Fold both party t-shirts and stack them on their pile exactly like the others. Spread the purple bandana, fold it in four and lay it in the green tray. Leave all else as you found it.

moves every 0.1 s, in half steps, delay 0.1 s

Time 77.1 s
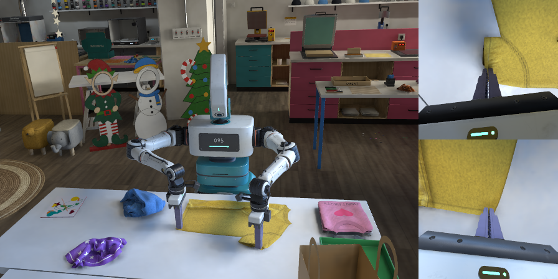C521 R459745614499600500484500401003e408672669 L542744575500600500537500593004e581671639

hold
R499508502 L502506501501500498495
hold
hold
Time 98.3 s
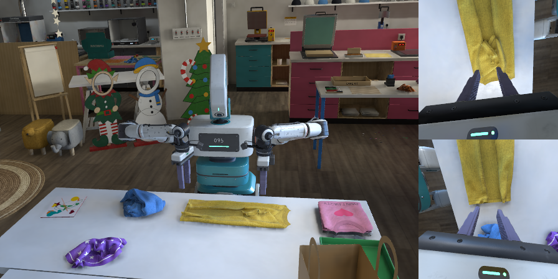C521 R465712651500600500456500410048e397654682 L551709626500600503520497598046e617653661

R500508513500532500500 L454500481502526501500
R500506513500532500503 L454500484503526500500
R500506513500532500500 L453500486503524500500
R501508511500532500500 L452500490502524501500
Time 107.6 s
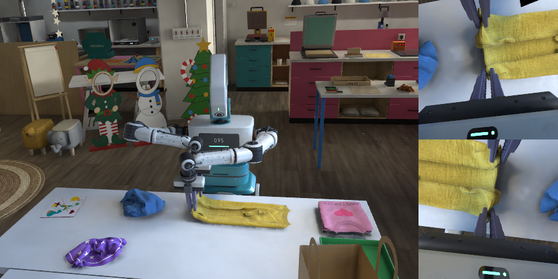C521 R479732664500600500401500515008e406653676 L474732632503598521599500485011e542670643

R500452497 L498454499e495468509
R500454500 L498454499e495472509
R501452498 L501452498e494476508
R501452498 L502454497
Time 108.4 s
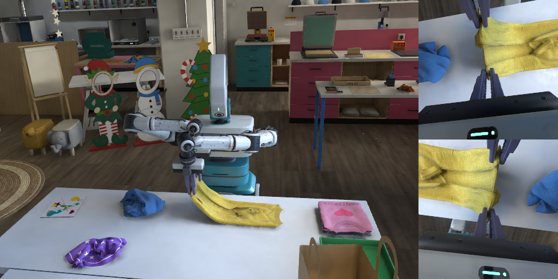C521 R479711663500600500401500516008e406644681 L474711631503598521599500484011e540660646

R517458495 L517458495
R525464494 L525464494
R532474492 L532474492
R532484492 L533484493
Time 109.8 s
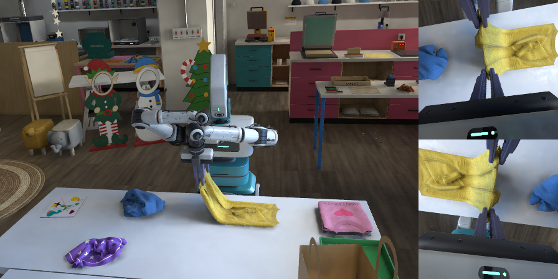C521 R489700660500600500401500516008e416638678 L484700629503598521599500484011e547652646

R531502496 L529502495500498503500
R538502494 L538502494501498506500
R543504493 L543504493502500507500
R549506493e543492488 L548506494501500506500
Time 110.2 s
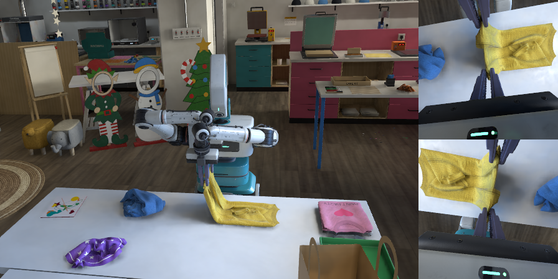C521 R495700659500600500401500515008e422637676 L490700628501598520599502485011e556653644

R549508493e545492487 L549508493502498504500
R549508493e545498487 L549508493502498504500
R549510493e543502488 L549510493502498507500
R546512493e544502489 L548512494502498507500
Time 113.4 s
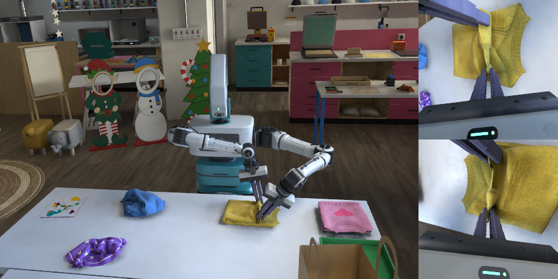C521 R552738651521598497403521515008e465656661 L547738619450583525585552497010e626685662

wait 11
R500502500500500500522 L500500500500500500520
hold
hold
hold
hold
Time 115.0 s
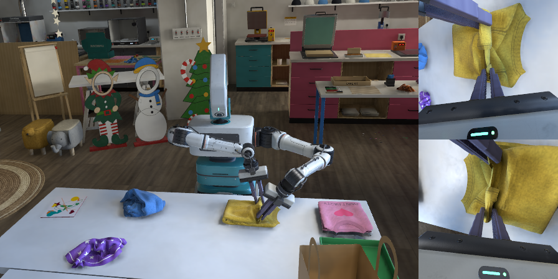C521 R552739651521598497403521515029e465656661 L547738619450583525585552497019e626685662

hold
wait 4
R503496500501500498500 L504498498
R508488499501500496500e498490503 L514490498500500497500
R510476497499500494500 L520478498498500493500
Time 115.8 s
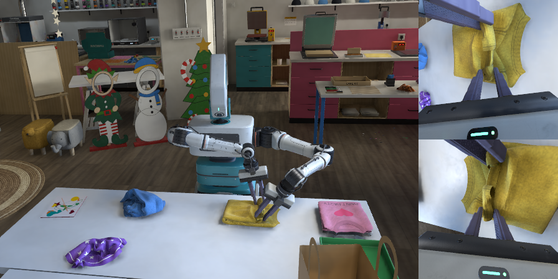C521 R552738651521598497404521515030e465656661 L548738619450583525585552497030e626685662

R507458498498500493500 L518462499497502488500
R497444500 L513448500496504482500
R483436502 L504436501494504478500
R470436502500500503503 L499436502493504477503e479456481
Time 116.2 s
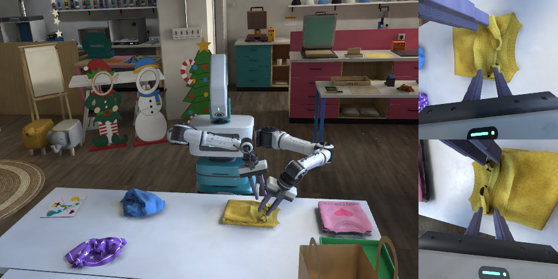C521 R553730650525597496405525515030e462652662 L551730619458588524590544495030e625681661

R458442502502500504500 L493448505492504478500
R448450505501500506505 L491462508494504482505
R438460505502500507500e454470510 L487474507494504488500
R432468505502500507503 L483480509495502491503
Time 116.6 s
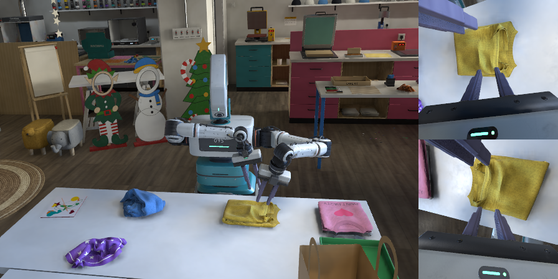C521 R544717651523597496404523515035e454646664 L550718620473594519595529490035e621673658

R427474506502500507500 L481484511496500492500
R425478508501500508500 L481486511495500493500
R425482508 L480488512495502493500
R427484509501500506505 L480490512497502495505
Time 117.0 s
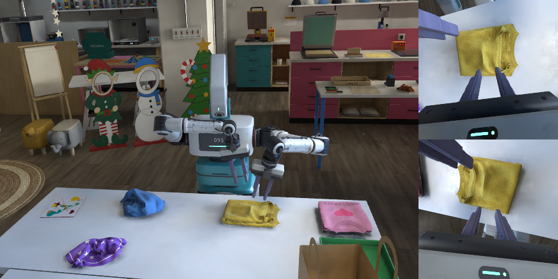C521 R528710653518598497403518516038e442642667 L547714622480597515597522488038e618669656

R424484506502500507500e444490520 L479490511497502495500
R427484506502500507500e444490522 L480492512497500495500
R425486508502500507500e444496522 L479494514496500492500
R424488506501500506504e444498522 L477496513496502492504
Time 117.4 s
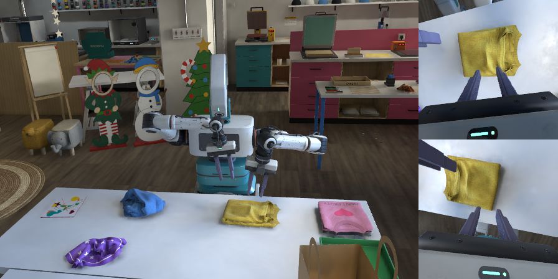C521 R512707655514599498402514516043e428640671 L542712625484598513598517487043e614667653

R424488506501500506500 L479496511497502495500
R424486506502500507503 L480496512497500495503
R425486505502500507500 L479498514497500495500
R425484505502500507503 L477498513497500495503
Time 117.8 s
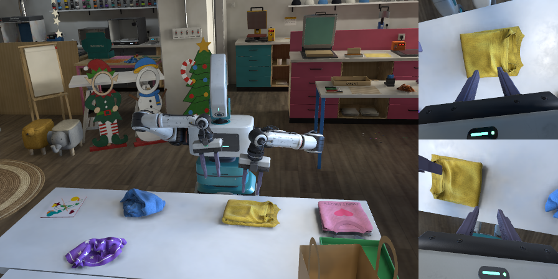C521 R495704656510599499402510516050e415641676 L537711628490599510598512486050e610665651

R425484505501500506500 L476500514497500495500
R426484503501500506500e453504537 L478502516497500495500
R426484503501500506500 L478502516495500496500
R425484505501500506505 L478504516495500496505
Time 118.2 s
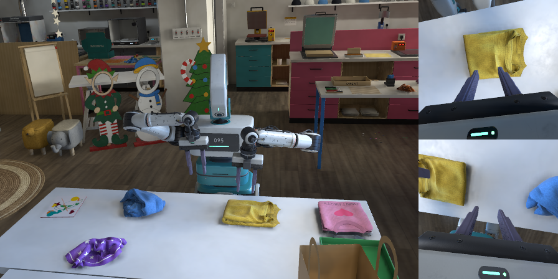C521 R478700657507600499402507516053e404642684 L532711631494600507599507485053e606663649

R424484504501500506500 L475506516495502496500
R425484502501500506503 L475506516495502496503
R426486500 L475508519497500498500e479486494
R428486502502500504500 L476508517497500498500e479488494
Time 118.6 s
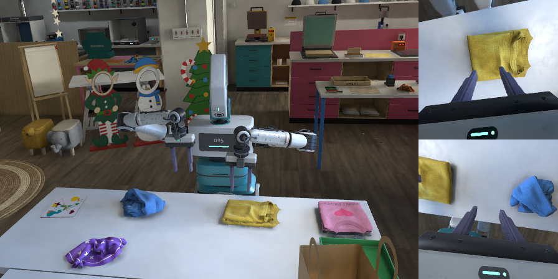C521 R461697658504600499401504516061e394646692 L527712634497600503599503484061e601661647

R433488501 L478508516497500498500
R444490500499500504503 L482508514497500498503
R457492500499500504500 L486508512
R472494501 L492504507498500499500
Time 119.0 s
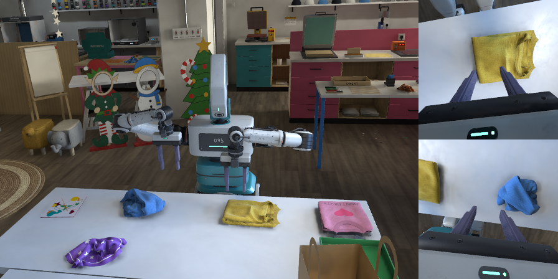C521 R447694659502600500401502516064e387650700 L522714638499600500599501485064e596660646

R487498500e497496510 L496502502
hold
R500500500
hold
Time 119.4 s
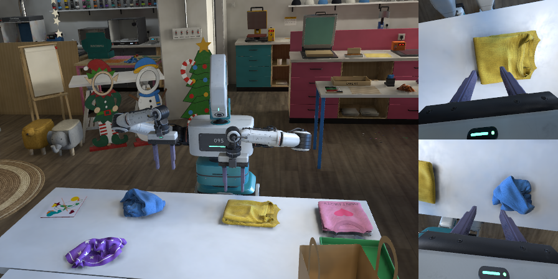C521 R443693659501600500401501516064e386650702 L521715639500600499599500484064e595659645

L500504500
L498516503
L496528505500500500495
L495540506
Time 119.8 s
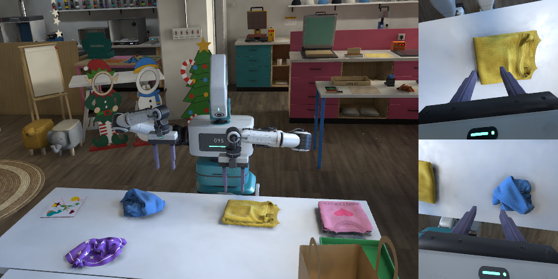C521 R443693659501600500401501516064e386650702 L521716639500600499599500485064e595660645

L495552506500500500492
L496562505
L499564502e501524496
L499558502
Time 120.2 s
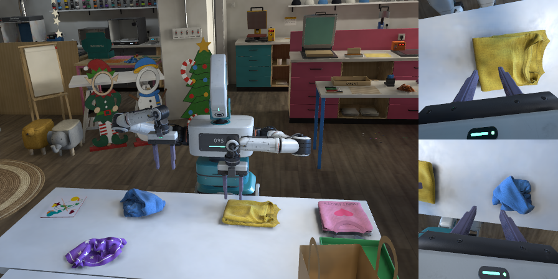C521 R443693659500600500401501516064e386650702 L520727640500600499599500484056e595666643

L499550502
L500538500
L500524500
L502512501
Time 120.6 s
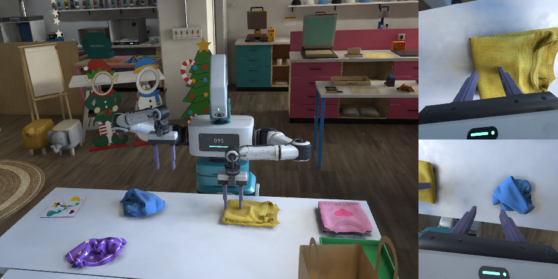C521 R443693659500600500401500516064e386650702 L520738640500600499599500485056e595670643

hold
hold
hold
L496508499
L494516501
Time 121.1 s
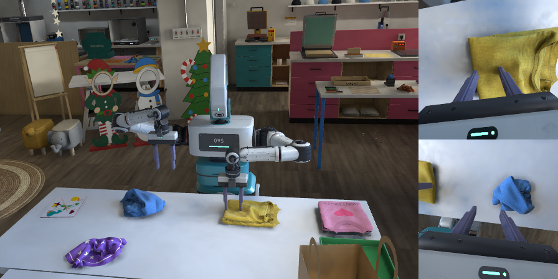C521 R443693659500600500401501516064e386650702 L520740641500600499599500484056e595671643

L497512500
hold
L500502500
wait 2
L500502500
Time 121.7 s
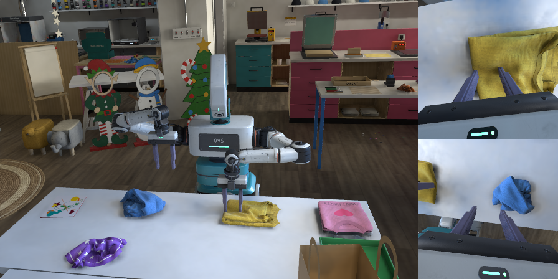C521 R443693659500600500401500516064e386650702 L519742641500600499599500484056e594672642

L500504500
hold
hold
L500504500
hold
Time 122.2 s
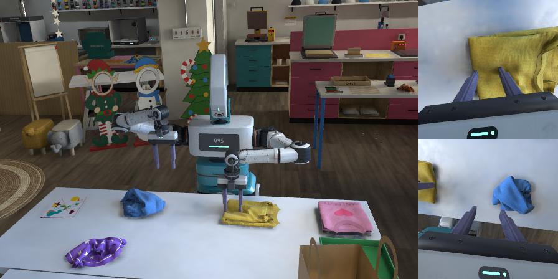C521 R443693659500600500401501516064e386650702 L519743641500600499599500484056e594673642

hold
L500504500
hold
L500506500500500500494
hold
L503504500502500501490
L506506499
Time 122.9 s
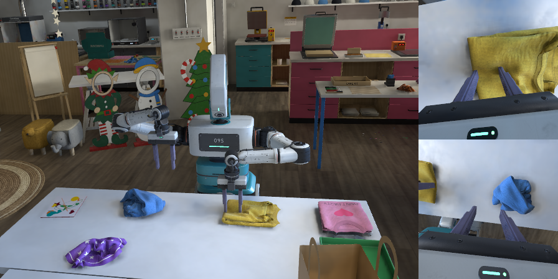C521 R443693659500600500401501516064e386650702 L519743641500600499599500484056e594673642

L506506499500500500494
L506504499500500500500
L503506500502500501495
L506506499
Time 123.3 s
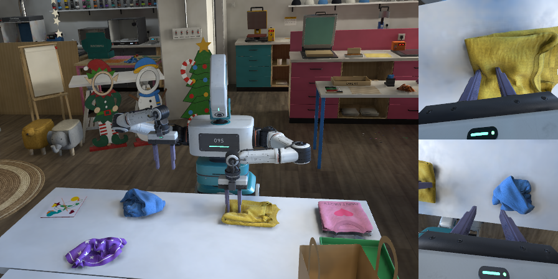C521 R443693659501600500401501516064e386650702 L520743640500600499599499484040e595673642

L504506501500500500495
L506506499
L506506499502500501495
L506504499
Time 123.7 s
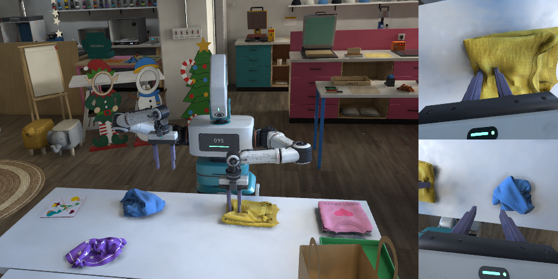C521 R443693659501600500401501516064e386650702 L521743640501600499599499485031e596673643

L504504501500500500494
L506506499
L506504499500500500495
L506504499
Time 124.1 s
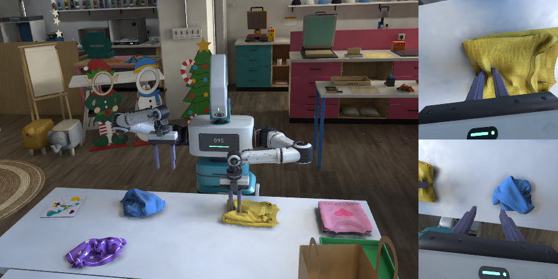C521 R443693659501600500401501516064e386650702 L522743640500600499599499485022e597673643

L506504499502500501494
L506506499
L506506499500500500493
L508504499500500500493
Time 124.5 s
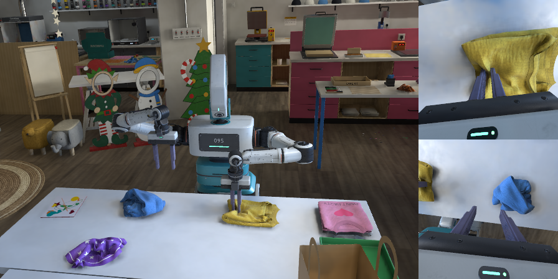C521 R443693659501600500401501516064e386650702 L523743640500600500599500485014e598673643

L510504500
hold
hold
L503506500
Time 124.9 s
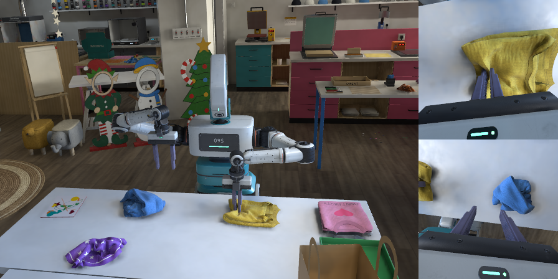C521 R443693659501600500401501516064e386650702 L524743640499600500599501485009e600673644

hold
L503504500
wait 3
L504496498
L507486498
L508474499
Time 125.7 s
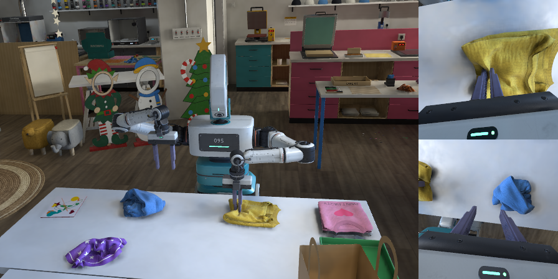C521 R443693659501600500401501516064e386650702 L525742640500600500599500485008e600673644

L511462499
L515456497
L517452498
L520450498
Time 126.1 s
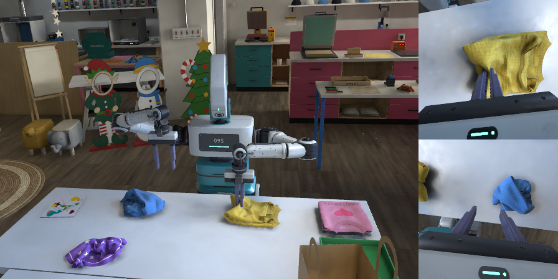C521 R443693659501600500401501516064e386650702 L528733639500600500599500485008e602670646

L519450495
L521452496500500497500e511474511
L522454497e511474511
L524454496e513480513
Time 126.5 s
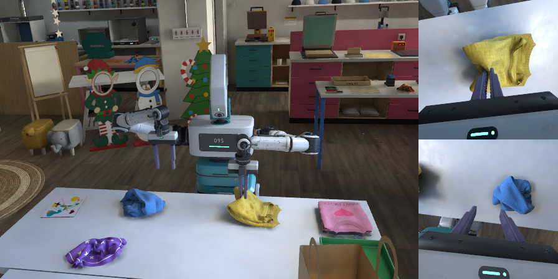C521 R443693659501600500401501516064e386650702 L532722639500600499599500485008e605665648

L527456495e519484515
L527456495
L529456495
L531458493
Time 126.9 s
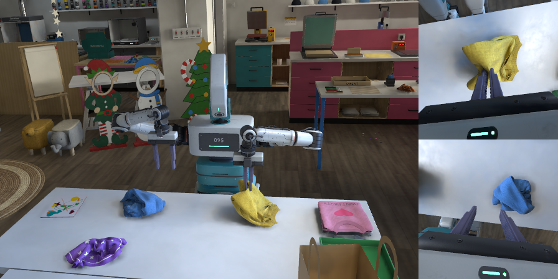C521 R443693659501600500401501516064e386649702 L538712637500600499599499485008e609661651

L529458495
L529456495e515478520
L527456495e516468525
L527456495500498500500e513470523
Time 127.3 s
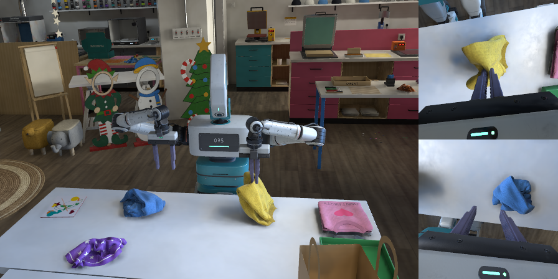C521 R443693659501600500401501516064e386649702 L545703636500600499599500485008e613658655

L526454493498496499500e511472521
L525454491497494500500e510470523
L523454493497494500500e510468526
L522458494497496500500e507468526
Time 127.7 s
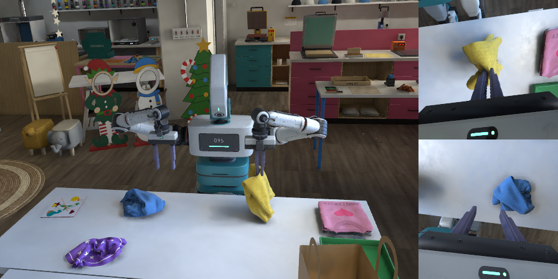C521 R443693659500600500401501516064e386649702 L550693635500600498599500488008e616651660

L518464496498496499500e504470524
L514470495498496499500e504478518
L510478497e503484512
hold
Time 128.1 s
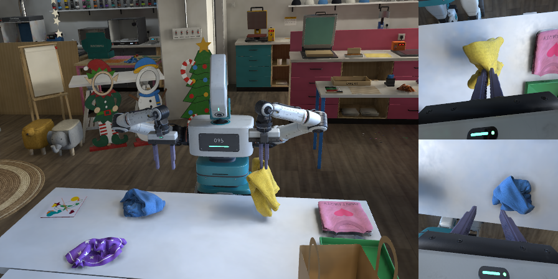C521 R443693659501600500401501516064e386650702 L554685634500600497600500491008e617645665

hold
L500500500
hold
hold
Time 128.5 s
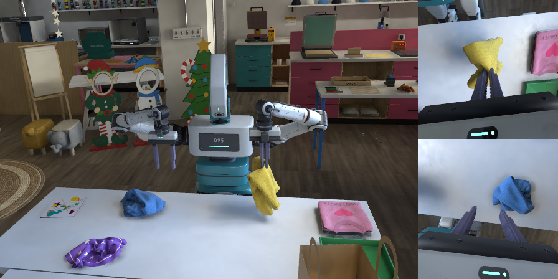C521 R443693659500600500401500516064e386649702 L554684634500600497600500491008e617644666

hold
hold
hold
hold
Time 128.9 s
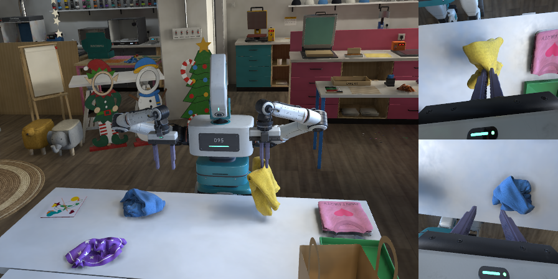C521 R443693659500600500401500516064e386649702 L554684634500600497600499491008e617644666

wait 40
L496498492499494502500
L492498481496490502500
L488498470495484503500
L484498462493480505500
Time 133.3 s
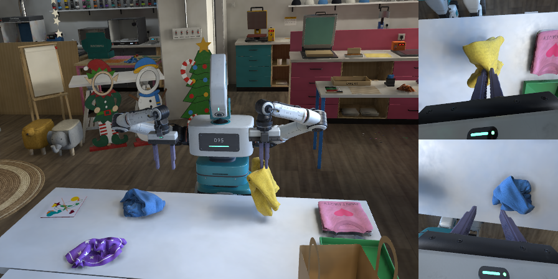C521 R443693659500600500401500516064e386649702 L553684631499600495600500496008e617644666

L483498456493476505500
L483498451492474504500e481490492
L481498450492474504500e479488491
L481496450491474505500e480492490
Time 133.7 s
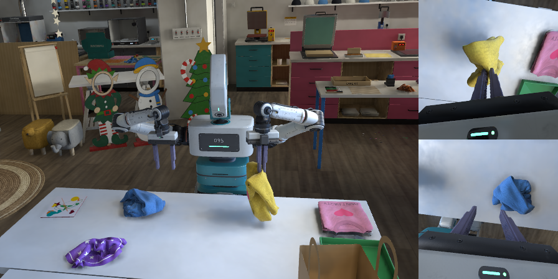C521 R443693659500600500401500516064e386650702 L549684621497599490599504515008e613643663

L481498450491474505500e480494490
L481498450491474505500e479494488
L481498452492474507500e477494487
L481500452492472507500e477494487
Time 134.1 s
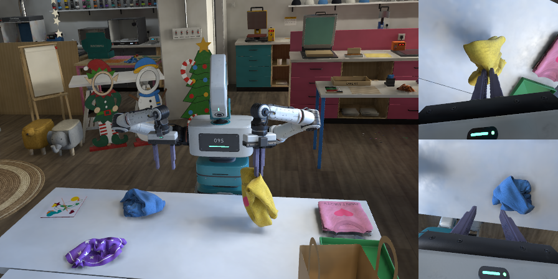C521 R443693659500600500401500516064e386650702 L545683610496598483594510534008e608641661

L481500450491472505500
L481498450491474505500
L483498451491474505500
L483498451492474507500
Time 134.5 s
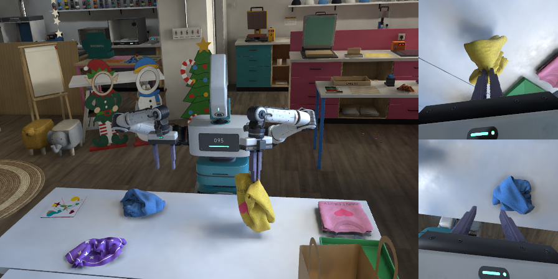C521 R443693659500600500401500516064e386649702 L540683599496597476584516552008e602640657

L481500450491476508500
L481500450490476510500e479498491
L479498448490476513500e481498492
L479498448490478513500e479502491
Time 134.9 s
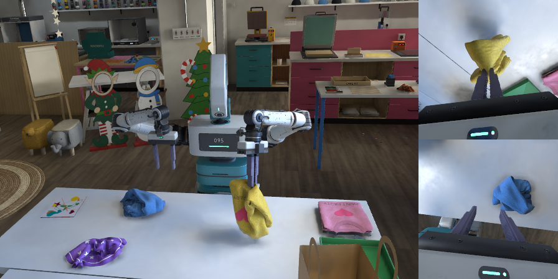C521 R443693659500600500401500516064e386649702 L536683588494595470571525565008e596640654

L479502448490478513500e479504488
L479502448489476511500
L479502448489476511500
L481502450490476513500
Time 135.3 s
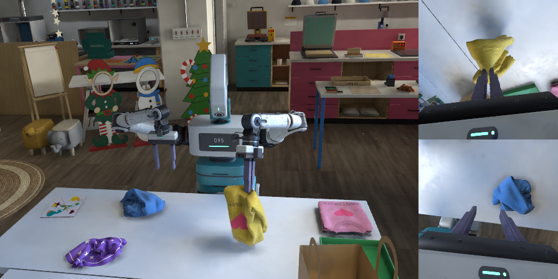C521 R443693659500600500401500516064e386649702 L531683576492592462556536575008e591641652

L481504450490476513500
L481504452490476513500
L483504454490476513500
L483504454489478511500e473504492
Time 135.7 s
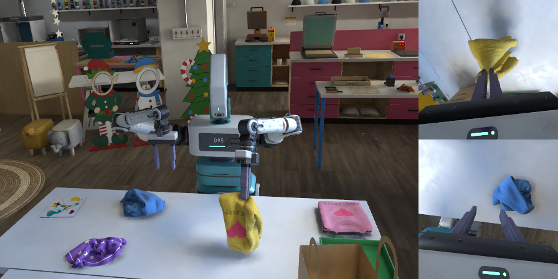C521 R443693659500600500401500516064e386649702 L527685565491588454537546581008e585643649

L485510455489478511500e475504493
L485516458489478511500
L488526463490484510500
L489532471491490508500
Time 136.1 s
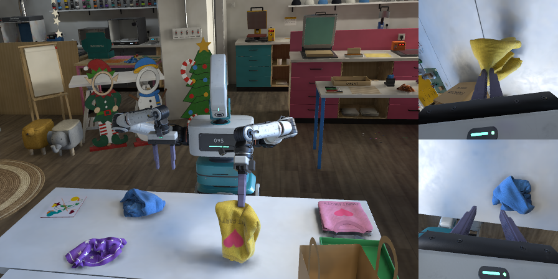C521 R443693659500600500401500516064e386650702 L524688555492584446520554582008e579645647

L493530479492494507500
L495522486493496505500
L498512493
hold
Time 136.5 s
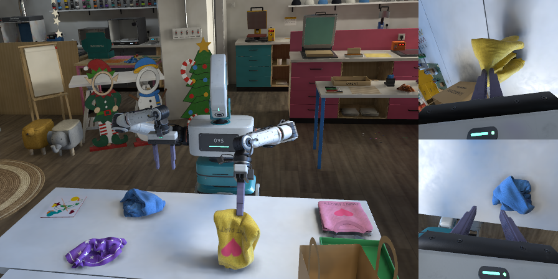C521 R443693659500600500401500516064e386650702 L522694551491581442513559580008e579648645

hold
hold
hold
hold
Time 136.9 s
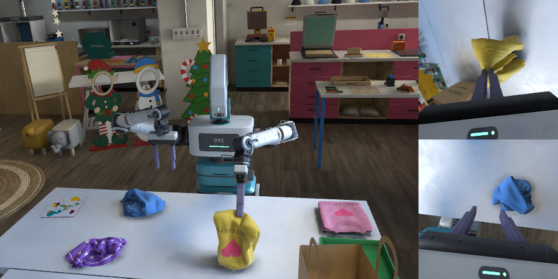C521 R443693659500600500401500516064e386650702 L522694551491581442513559580008e579648645

hold
L500500500
hold
hold
